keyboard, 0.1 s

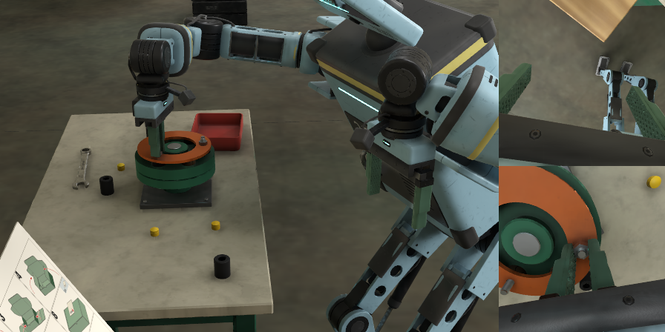R -212 680 1482, 0 100 0, -25 0 -97, 16. L 216 567 1021, 0 100 0, -43 0 90, 110. Base. Camera 817, -1 44 90, 100 2 0

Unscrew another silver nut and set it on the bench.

R> r1 q8 x8
